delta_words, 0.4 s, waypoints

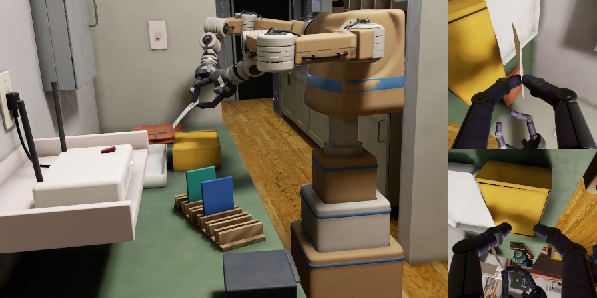R -84 312 1729, -12 83 -54, 98 18 6, 29, tips 0 -23 146, 0 23 147. L -100 272 1543, -77 52 37, -57 -82 -4, 0, tips 0 7 145, 0 -6 146. Base. Camera 484, -2 27 96, 100 6 0

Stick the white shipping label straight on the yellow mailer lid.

R left 25 down 17 near 16 tipnear 1 tipright 3 close 1t500500500i500500500 L left 1 down 33 away 61 tipaway 0t500495498i500507498 B500500500
